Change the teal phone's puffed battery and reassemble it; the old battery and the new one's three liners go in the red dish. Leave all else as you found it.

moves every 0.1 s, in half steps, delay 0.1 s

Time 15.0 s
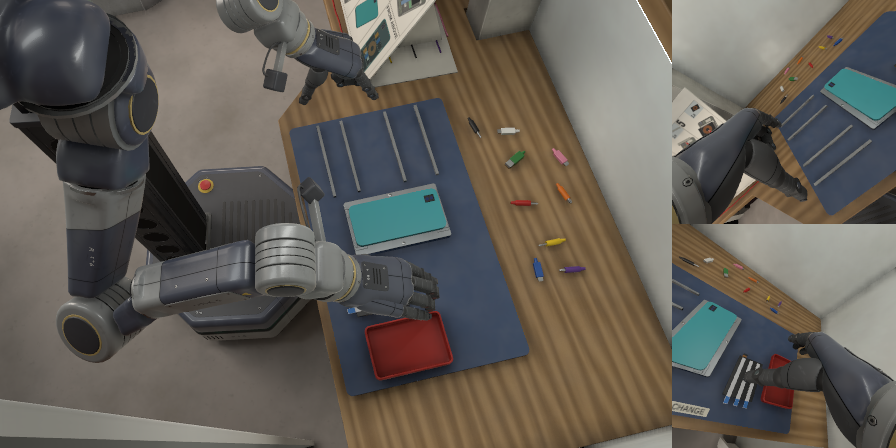C568 R510692305500600500600500504077t571535615i524628612m504626621r486619617l470607600e417678293 L496692388500600500400500495072t515512623i515394624m506457574r490460567l479461560e495652460

Ri501508492m501512490r498514488
Rt488511495i501503497m500505496r499501499l497503496
Rt493500504i501493507m500481513r500493506l498503497
Rt491491512i502482516m500430521r502455521l501481512
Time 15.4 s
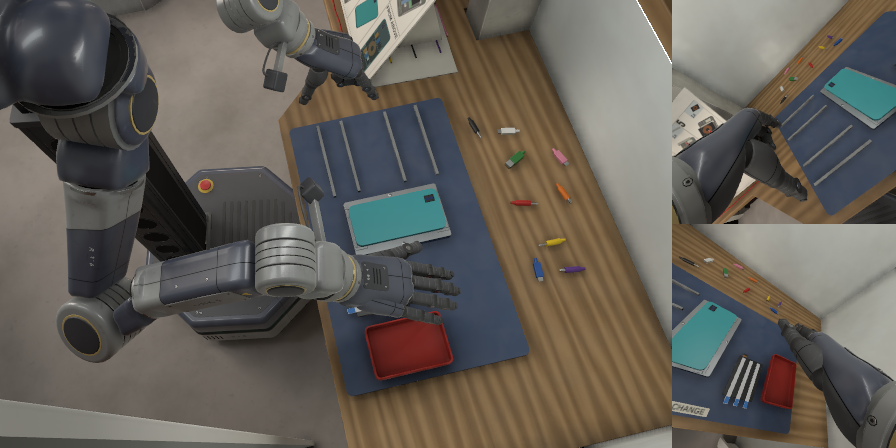C568 R510692305500600500600500504032t562600576i527643598m505651604r483642601l462619590e417678293 L496692388500600500400500495072t515512623i515394624m506457574r490460567l479461560e495652460

Rt484485515i502478517m501395487r506409502l510440510
Rt478483512i501478513m501416444r507407456l516420479
Rt481489506i501487507m501462442r504446438l513443453
Rt490492503i500491504m500495469l509480456
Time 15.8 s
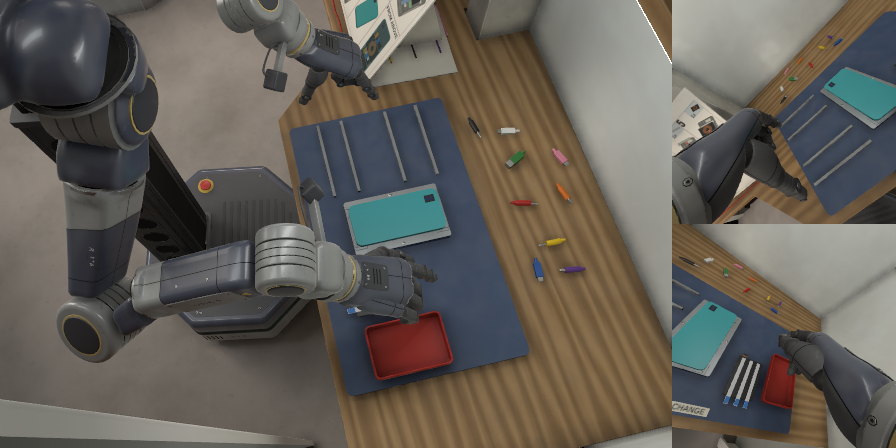C568 R510692305500600500600500504000t544586592i529619617m505545596r489549603l470557599e417678293 L496692388500600500400500495072t515512623i515394624m506457574r490460567l479461560e495652460

Rt496497500m500501491r500501486
Rt499497501m500500497r500501496l501501494
R501500504500496500500 L500500500501502499500t500493502i500507502
R507500507501490501500t500498501 L505502493503508497500t500496501i500504501r500500499
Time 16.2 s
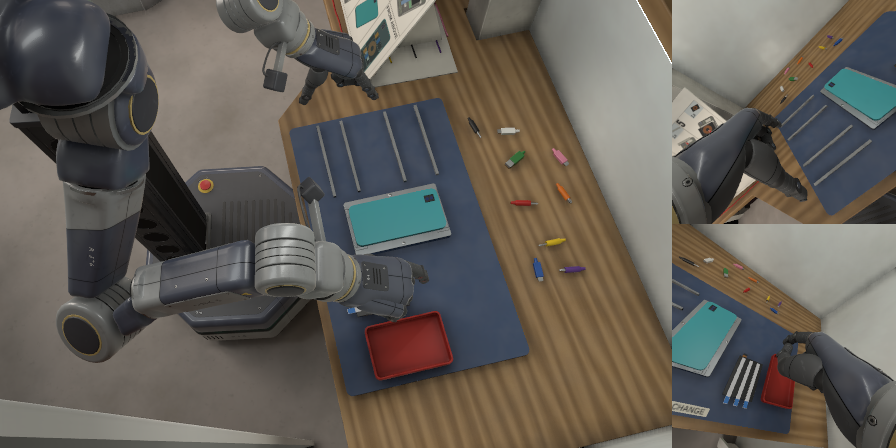C568 R510692305500600500600500504000t533580594i529610621m505540564r490537559l478537555e417678293 L496692388500600500400500495072t515512623i515394624m506457574r490460567l479461560e495652460

R514502509503482503500t500499500 L511506485506514495500t500481504i500518504m500500498r500500498l500500498
R520506514503472503500 L515510478507520493500t500495500i500505500m500500499r500500499l501500500
R526506517504468504500 L517510474509524492500m500500501
R527506519504466504500 L519510473512526489500t500503498m500500501r500500501l500500501
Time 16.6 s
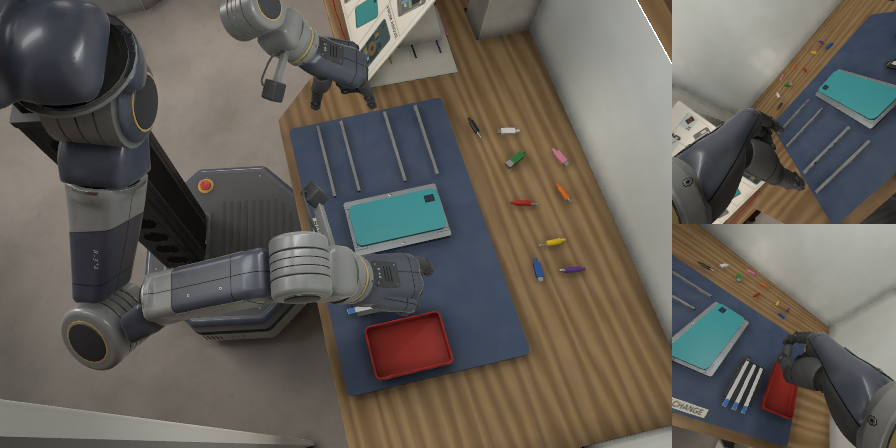C568 R513693306498600502598502518000t533578595i529610621m505540564r490538558l478537554e421676290 L498694385503600504400503505051t515499626i515409627m506457573r490460565l479461559e496650458

R527506519505464503500 L520512471512528489500t500492501i500508501m500500499r500499500l500500499
R529506520505464503500 L522512470512528489500t499500500i499500500m500499500l499500500e511476482
R529506520504466504500 L520512471510528491500t500502500m500500501l500500501e508476479
R527506519504466504500 L520512471510528491500i500495499m500500501r500500501l500500501e507480483
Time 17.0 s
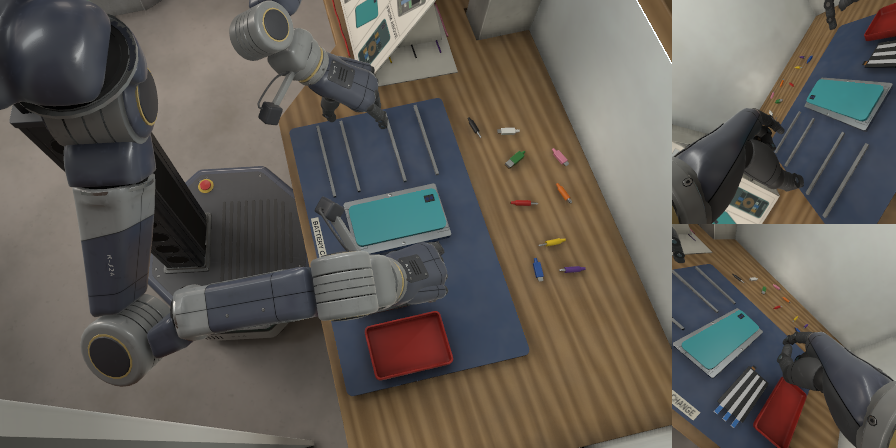C568 R520695310493600504590504544000t533578595i529610621m505540564r490538558l478537554e431671284 L504697378513598512404509527049t515497625i515410626m506456573r490460566l479461559e498645453

R527506519505464503500 L520512471512528489500
R529508520505464503500 L520512471512528489500
R529508520504464504500 L520512471510528491500
R529506520504464504500 L520512471510528491500
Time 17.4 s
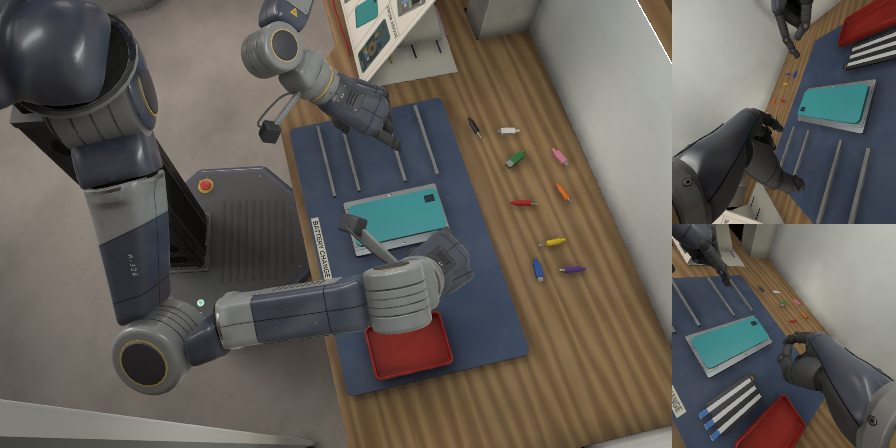C568 R527697314488599505574505567000t533578595i529610621m505540564r490538558l478537554e442667282 L509699372523596518413512548056t515502625i515405625m506456575r490460566l478461560e500642449

R529506520504464504500 L520512471512528489500
R529506520504466504500 L520512471512528489500e504484480
R526506520504466504500 L520512471510528491500e504484483
R526506520504464504500 L519512473510528491500e502488485
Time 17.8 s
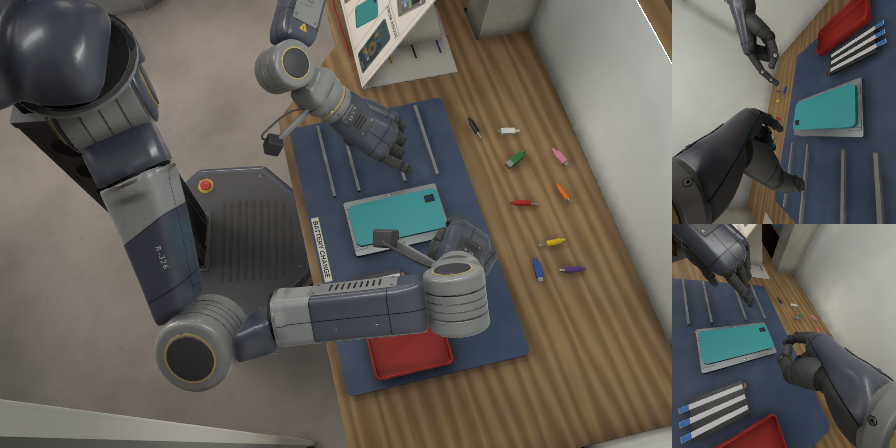C568 R533698318483598504552505585000t533578595i529610621m505540564r490538558l478537554e457662283 L515702365534592521426513566056t515502625i515405625m506456575r490460566l478461560e500639445

R529506520505464503500 L520512474510528491500e502484485
R529506520505464503500 L520512471510528491500e501486480
R527508521504466504500 L520514471512528489500
R527508521504466504500 L520512474512528489500
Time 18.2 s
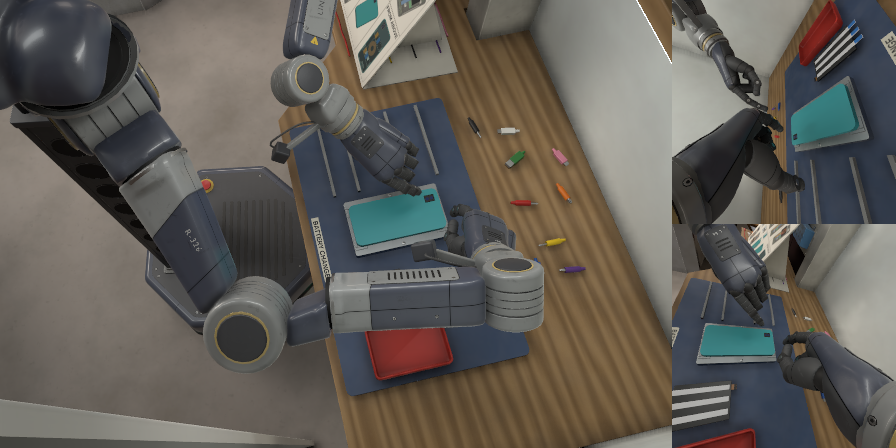C568 R540700322478598503527503596000t533578595i529610621m505540564r490538558l478537554e472656287 L520705358545587520443511582056t515502625i515405625m506456575r490460566l478461560e501635441

R526508523504464504500 L520512474512528492500
R523510525504464504500 L520512474512528492500
R508518533503468503500 L517512474510526491500
R485530543503476503500 L517510477509524492500
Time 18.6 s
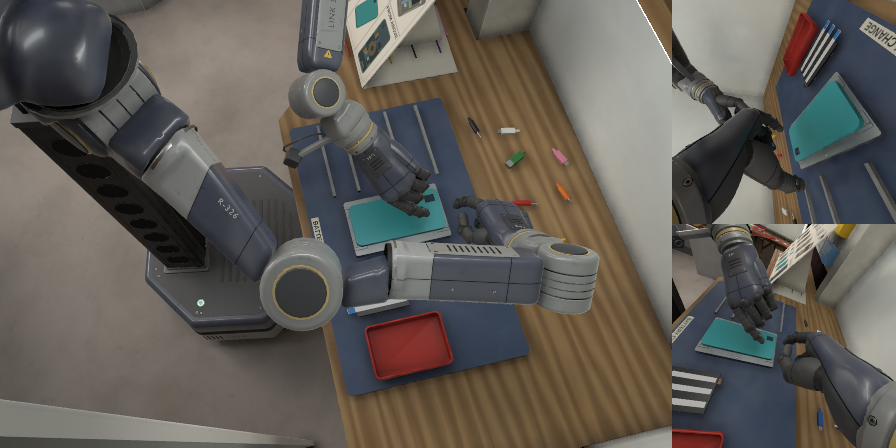C568 R546703327474597500500500600000t533578595i529610621m505540564r490538558l478537554e487650299 L525708352555581518463505593056t515502625i515405625m506456575r490460566l478461560e501634437

R469534544501484501500 L514508480507520493500
R465528533e485522495 L508506485506516495500e501492486
R472518522 L505502493503510495500e499492487
L501500499e500496497
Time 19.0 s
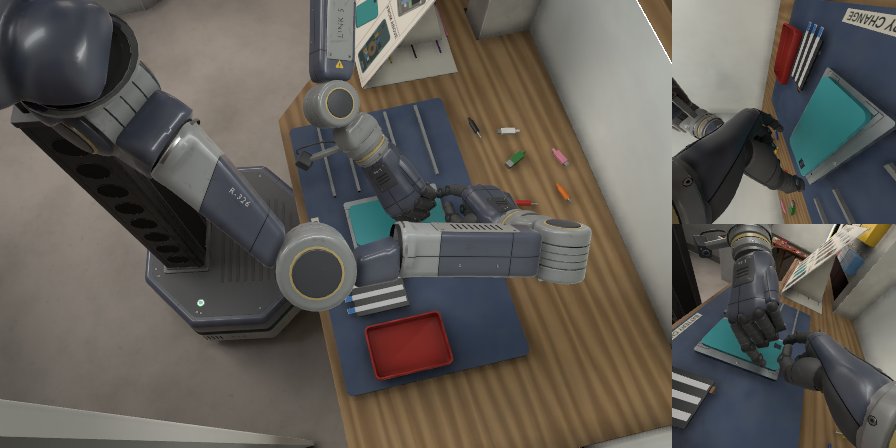C568 R542710335473596498486499599000t533578595i529610621m505540564r490538558l478537554e488653302 L529711347562577514477500597056t515502625i515405625m506456575r490460566l478461560e501632433

Le500502500
hold
hold
R496510504 L496508501
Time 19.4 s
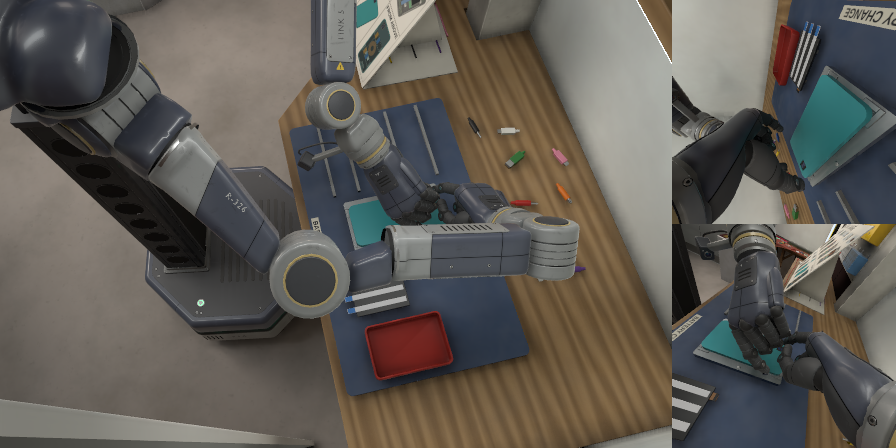C568 R540711336473596498487498599000t533578595i529610621m505540564r490538558l478537554e486655301 L530711346563576513479500598056t515502625i515405625m506456575r490460566l478461560e501632433

R494522505 L494518502
R494528505 L496522504501500501500
R494526505 L496522504
R496518504 L496520504
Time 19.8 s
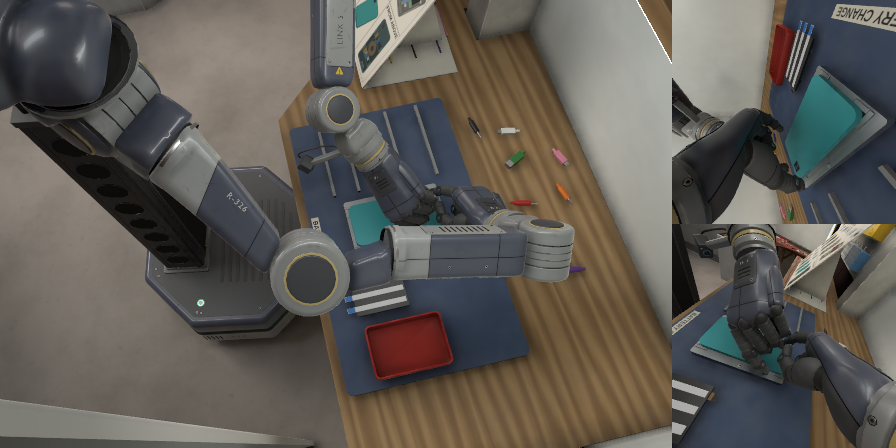C568 R540715337473596498487498599000t533578595i529610621m505540564r490538558l478537554e486656302 L529714346563577514479500598056t515502625i515405625m506456575r490460566l478461560e500634433

R499512501500500500500 L497516503
R497510500 L497512503
R497508500 L499508501
R496508501
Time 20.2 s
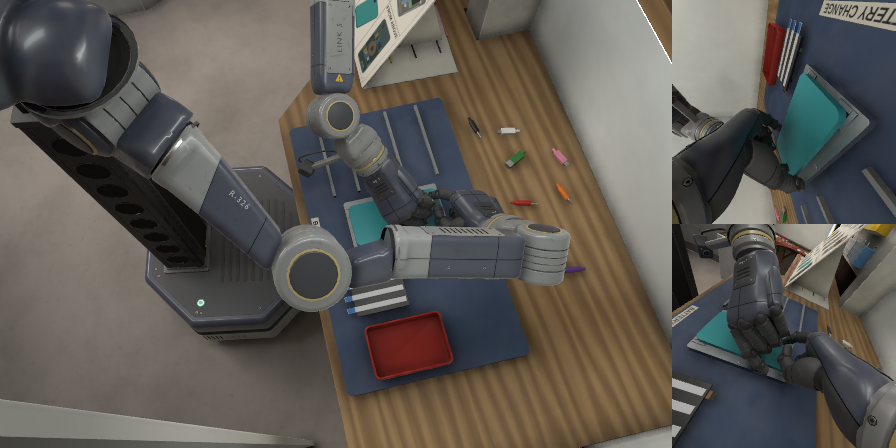C568 R540718337473596498487498599000t533578595i529611621m505540564r490538558l478537554e487657304 L529718347563577514479499598056t515502625i515405625m506456575r490460566l478461560e499637432

Ri499497501
hold
Lt500499499
Ri498496502 Lt500497500i500504500
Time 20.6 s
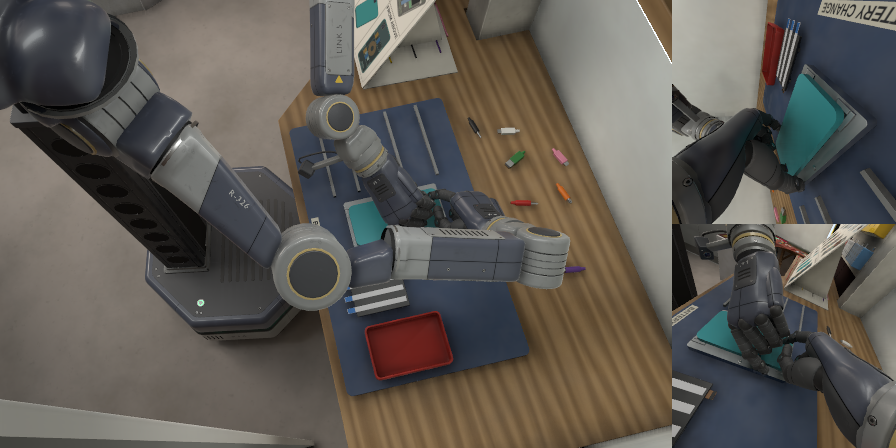C568 R540719337472596500487497599000t533578595i530612620m505540564r490538558l478537554e487657304 L529719346563577514479500598057t515502625i515405625m506456575r490460566l478461560e499638432

R497506503 Lt500489500i500511500
R497508503i498495502 L499498501t500493501i500507501r500500499
R496512501 Lt501479500i501522501m500500497r500500497l501500498
R496518501 L498496504t503463497i503537497l501500497
R497522500i497494503 Lt503458495i504543495m500500497r500500497
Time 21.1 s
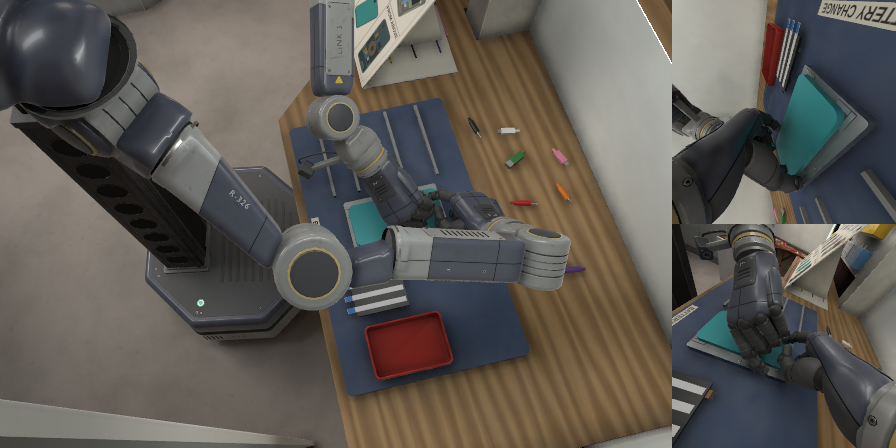C568 R540719337472596500487496599000t533578595i530612620m505540564r490538558l478537554e487657304 L529719346563577514479499598052t514498625i515406625m506456574r490460565l479461560e499638432

R496526498i497493503 Lm500500497r500500497l501500497
R494528500i496491504 Lm500500497r500500497
R494528500i495490504 Lm500500497r500500497l501500498
R494530500 L499496501m500500497r500500497l500500498
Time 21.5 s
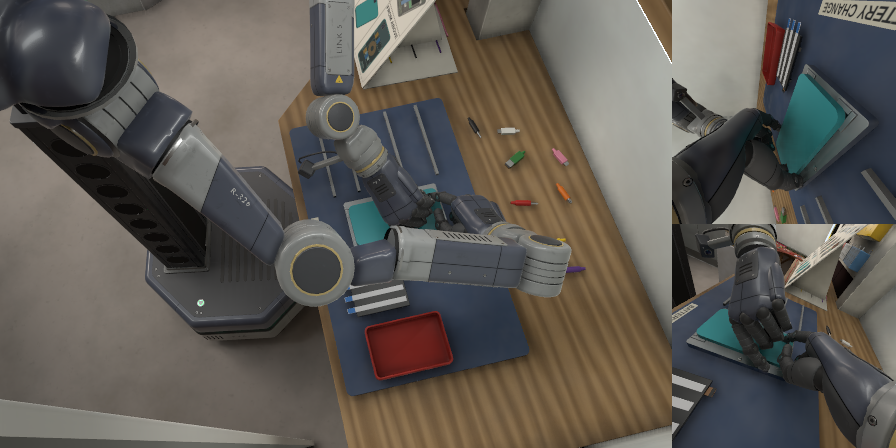C568 R540720336472596503487493599000t533578595i532615619m505540564r490538558l478537554e488657306 L529718346563577514479499598051t515497625i515406626m506456570r490460561l479461556e499637432

Ri494489505 L499492501
Ri493488505 L499490501m500500497r500499497l500500498
R494526502i493487505 L499488501
Ri492486506 L497488503t502459494m500500497l500499498
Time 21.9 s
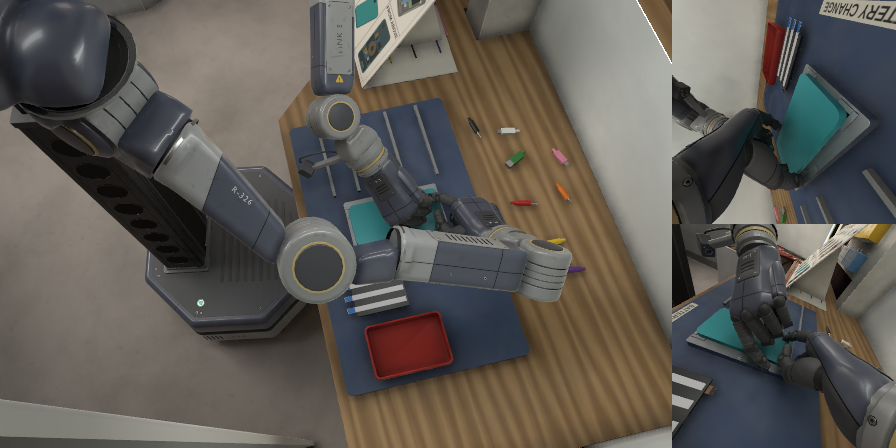C568 R540721336471596504487492599000t533578595i532617618m505540564r490538558l478537554e488657306 L529718346562577514479499598051t515497625i516406626m506456566r491460558l479461553e499637432

Ri492485506 L497486503
Ri491484506 L499492501t502462493i502539494m500499498r499499499l500499499
Ri491483506
Ri492482506
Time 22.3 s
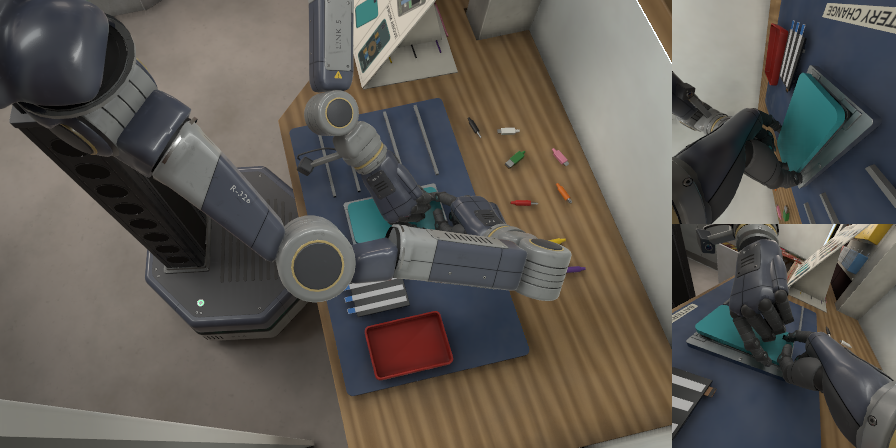C568 R540720336471596505487491599000t533578595i531615619m505540564r490538558l478537554e488657307 L529716347563577514479500598046t515493625i516410626m506456563r490459557l479460552e500636433

Ri492482506 Lr500498499l500499499
Ri492481506
Ri491481506
Ri491480506
L501500501
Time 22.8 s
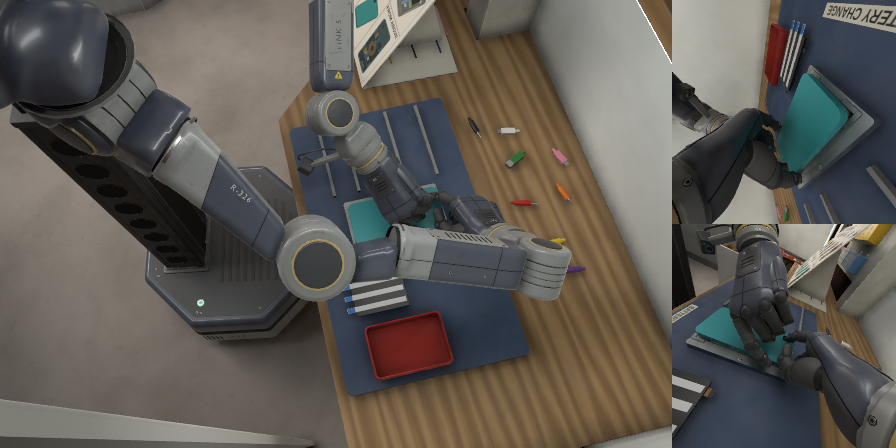C568 R540720337471596505487491599000t533578595i530614620m505540564r490538558l478537554e488657307 L529716347563577514479500598046t515493625i516410626m506455563r490457556l478459551e500636433

Ri491480506
Ri491479506 L501500501
hold
Ri491478506
R497524500
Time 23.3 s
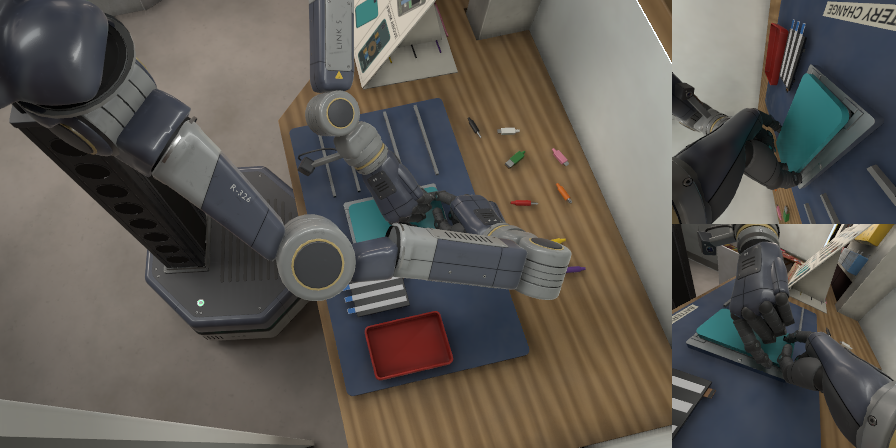C568 R540720337471596505487491599000t533578595i529613620m505540564r490538558l478537554e488657307 L529716347563577514479500598046t515494625i516410626m506455563r490457556l478459551e500636433

R497514503i492478507 L500504500
R496504504i492477506 L500506500
R497498503 L500504500
R499492501i494481504
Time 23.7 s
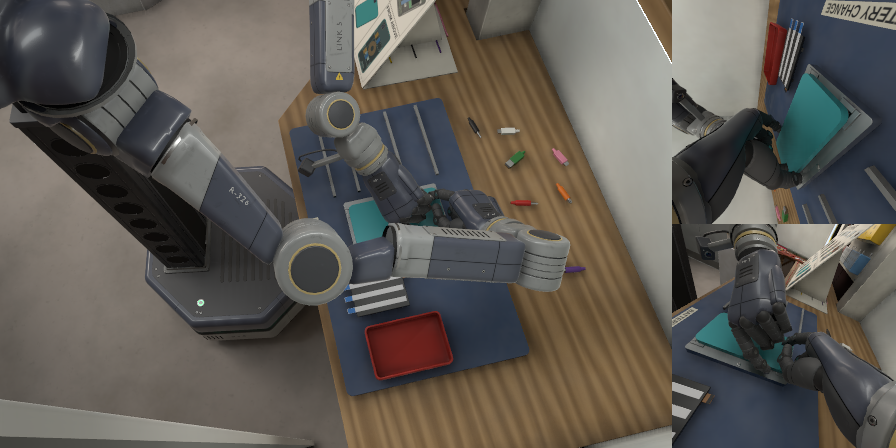C568 R539719338471596502486493599000t533578595i526606623m505540564r490538558l478537554e487658306 L529717347563577514479500598046t515494625i516410626m506455563r490457556l478459551e500637433

R501484499 L499500501
R506476495i496486503e505482490
R507472493i497492501 L499498501
R510466491i501497500 L497492503
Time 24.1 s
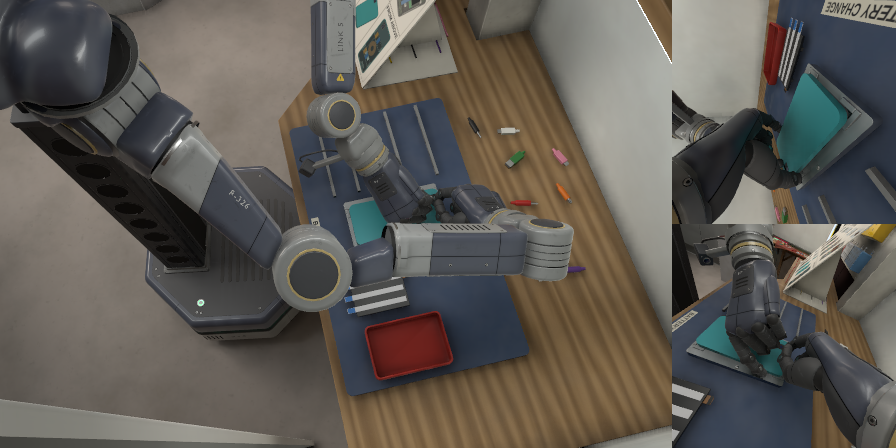C568 R540715338472596499486497599000t533578595i522593626m505540564r490538558l478537554e487657303 L529718346563577514479499598046t515494625i516410626m506455563r490457556l478459551e500637433

R514464485i506513497 L497486503e503486503
R514466471i507516496 L497482503e503482500
R512472460i505514496 L499480501
R505480461i503508498 L497478505
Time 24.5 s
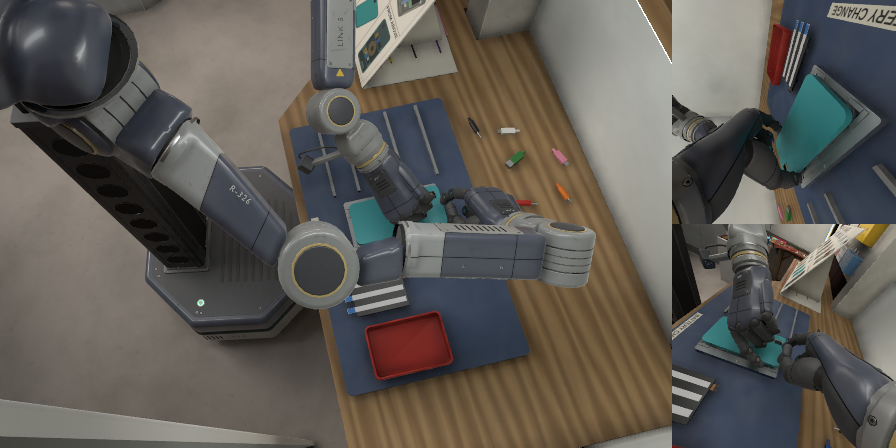C568 R544708332473596498487498599000t533578595i527605623m505540564r490538558l478537554e489652303 L529714347563577514479500598046t515494625i516410626m506455563r490457556l478459551e500635433

R494490473 L496478514
R486496481 L494482529
R480498486499502499500 L494490551
R474500489500504494500 L492496569e506488561
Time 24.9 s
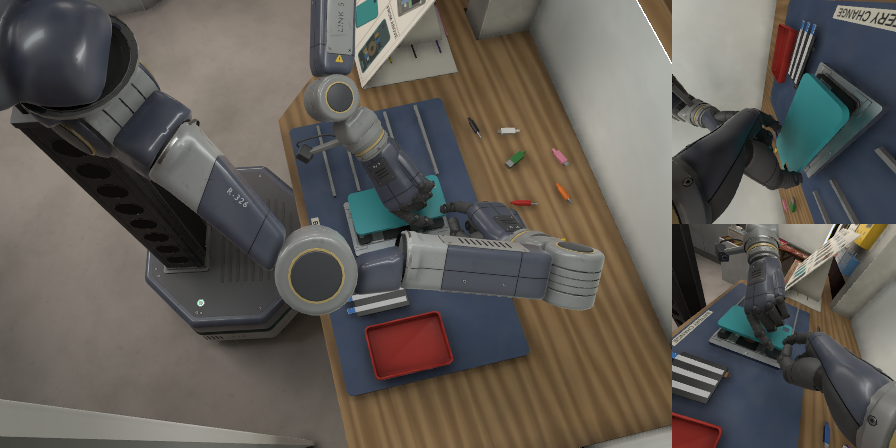C568 R543706326473596498487498599000t533578595i529610622m505540564r490538558l478537554e489650301 L529710351563577514479500598046t515494625i516410626m506455563r490457556l478459551e501632436

R466504495502506490500 L491500586e503492575
R460506501502508487500 L489502596e498494588
R459506502502508487500 L487504600e492492590
R459508502502508487500 L490504600e485494588
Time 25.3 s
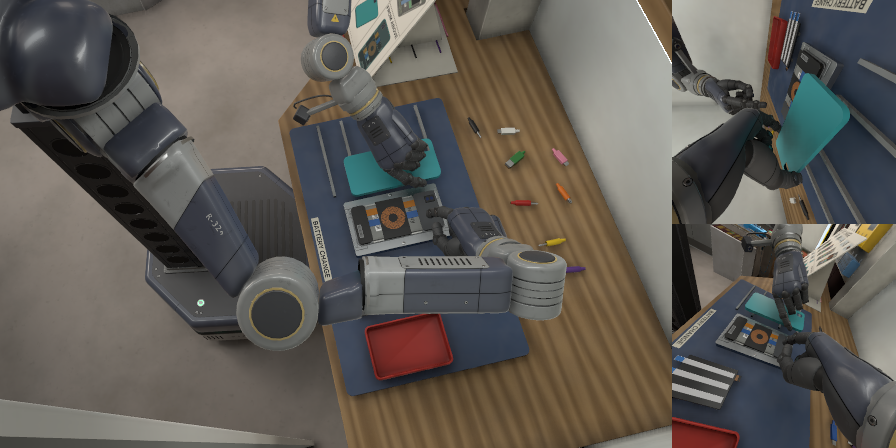C568 R536707325481598500492498600000t533578595i529610622m505540564r490538558l478537554e478656292 L527711370563577513479500598046t515494625i516410626m506455563r490457556l478459551e502630453

R460508503504510486500 L492504596e480494585
R460506503504510486500e437528481 L493510579e479498570
R460506501502508487500 L493522552e483510544
R460510501502508487500 L494530527e489524521
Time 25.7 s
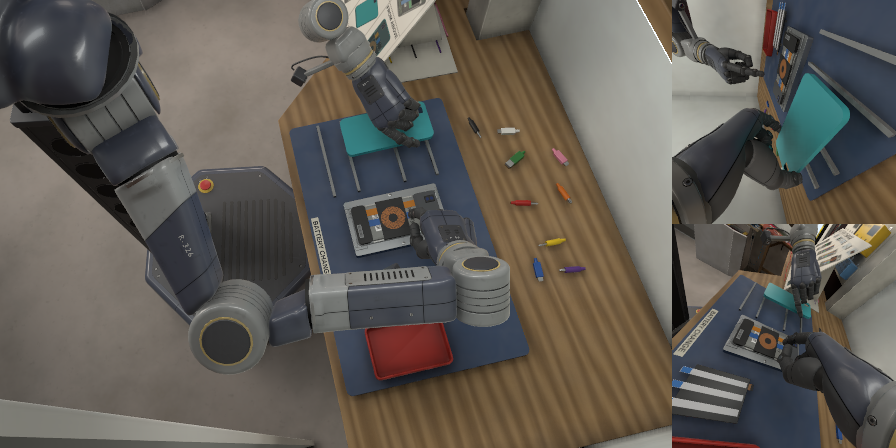C568 R528709325491600503499497600000t533578595i529610622m505540564r490538558l478537554e463663287 L525712389563577513479500598046t515494625i516410626m506455563r490457556l478459551e497629472

R462514502504508486500 L499532511e494526505
R472518501502506490500 L500526503e497522497
R486524502502502496500 L497518500e499516496
R494528502 L499512501
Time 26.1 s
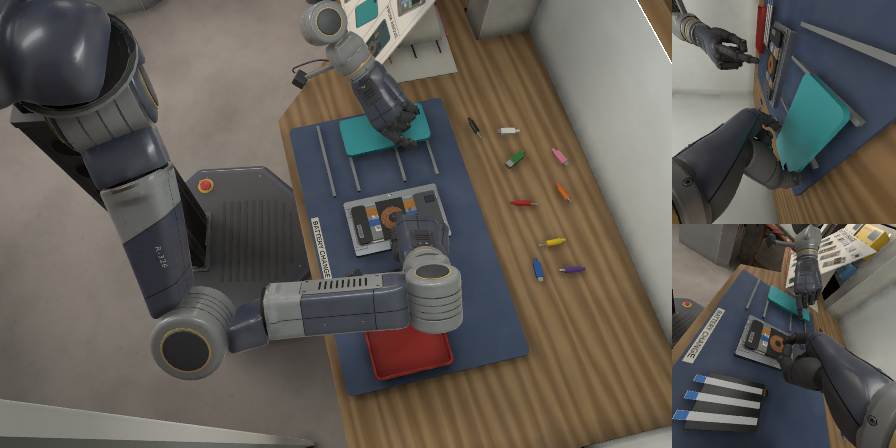C568 R522713325500600505503495600000t533578595i529610622m505540564r490538558l478537554e450670287 L525719391563577514479500598046t515494625i516410626m506455563r490457556l478459551e496634474

R496528501500500500500
R497524500
R497520500
R497518500
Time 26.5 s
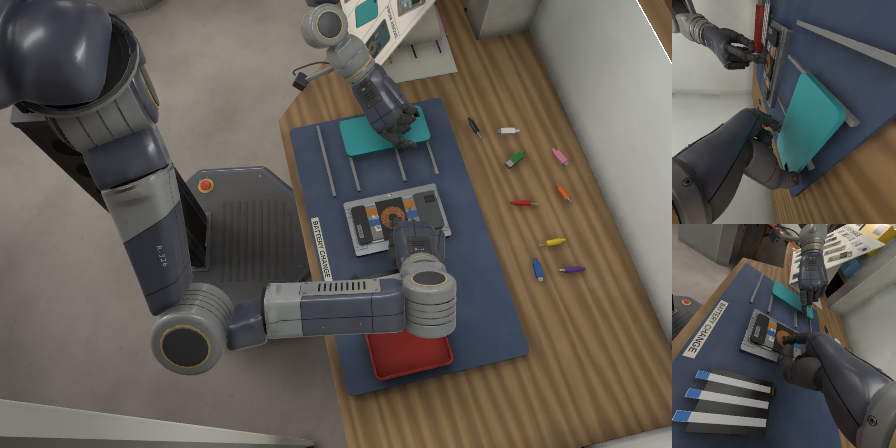C568 R521718325500600506503494600000t533578595i529611621m505540564r490538558l478537554e449672288 L525720391563577514479500598046t515494625i516410626m506455563r490457556l478459551e496636474

R497522500i499498500
R499524501
Ri499495502
Ri500495502
